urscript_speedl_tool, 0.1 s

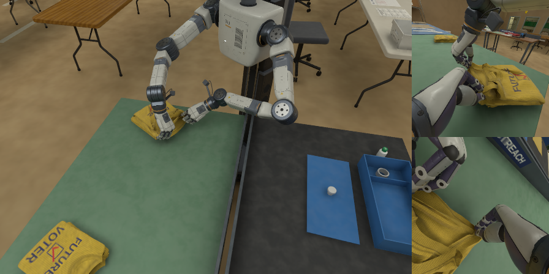R -213 917 917, -39 92 5, 72 34 -60, 0, tips 14 43 125, 22 54 127, 4 51 125, -13 47 122, -28 49 109. L -117 908 1049, -62 70 35, 60 14 79, 0, tips 12 -41 125, 22 -52 126, 2 -50 126, -13 -47 122, -28 -49 110. Camera 1769, 0 71 70, 100 0 0

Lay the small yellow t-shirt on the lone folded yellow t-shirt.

speedl(in_tool([0.002, 0.003, 0.009, 0.06, 0.01, -0.01]), a=5) # right
rq_move(255) # right
set_thumb([-0.025, -0.205, 0.100]) # right
set_index([0.010, 0.150, 0.055]) # right
set_middle([-0.008, 0.095, 0.025]) # right
set_ring([0.000, 0.065, 0.000]) # right
set_little([-0.010, 0.076, 0.005]) # right
speedl(in_tool([-0.008, 0.001, 0.004, -0.02, -0.13, 0.00]), a=5) # left
rq_move(254) # left
set_thumb([-0.020, 0.200, 0.105]) # left
set_index([0.015, -0.146, 0.060]) # left
set_middle([-0.006, -0.105, 0.035]) # left
set_ring([0.000, -0.080, 0.010]) # left
set_little([-0.005, -0.080, 0.005]) # left
